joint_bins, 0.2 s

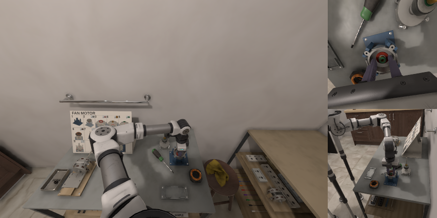R joints -28 88 101 114 96 80 18, 630 -212 76, 0 0 -100, 97 -26 0, 30. Torso joints 661. Base. Camera 255 -20 708, 79 -19 -58, -23 -97 0

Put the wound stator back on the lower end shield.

126 137 115 133 114 136 127 70 128 128 128 128
